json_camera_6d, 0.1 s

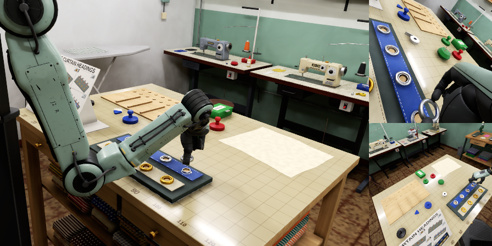R 11 118 1100, -8 92 38, 11 -37 92, 22, tips 23 28 129, 23 84 131, 8 54 78, -14 51 69. Base. Camera 595, 7 -92 -37
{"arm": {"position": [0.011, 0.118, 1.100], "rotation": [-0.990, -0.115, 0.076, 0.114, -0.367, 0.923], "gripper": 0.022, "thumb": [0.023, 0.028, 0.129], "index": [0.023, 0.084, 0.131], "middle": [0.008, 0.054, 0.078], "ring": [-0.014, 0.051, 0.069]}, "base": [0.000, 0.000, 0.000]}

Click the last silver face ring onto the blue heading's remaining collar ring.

{"arm": {"position": [0.011, 0.120, 1.100], "rotation": [-0.991, -0.110, 0.078, 0.114, -0.364, 0.925], "gripper": 0.006, "thumb": [0.023, 0.031, 0.128], "index": [0.024, 0.081, 0.130], "middle": [0.008, 0.053, 0.081], "ring": [-0.014, 0.050, 0.071]}, "base": [0.000, 0.000, 0.000]}
